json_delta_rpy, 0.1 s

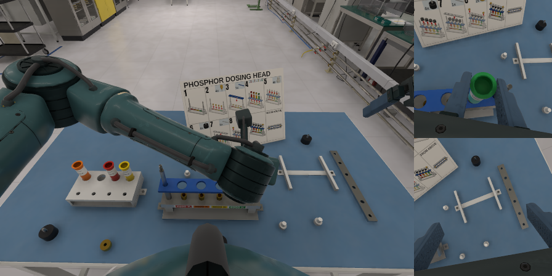R 433 -399 365, 49 -8 -87, -17 -99 0, 110. L 403 -91 251, 68 -19 -71, -27 -96 0, 31. Base. Head 0 45. Camera 111 0 612, 71 0 -70, 0 -100 0

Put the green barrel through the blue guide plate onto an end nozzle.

{"left": {"position": {"x": 0.0, "y": -0.2, "z": -9.0}, "grip": 0.00}}
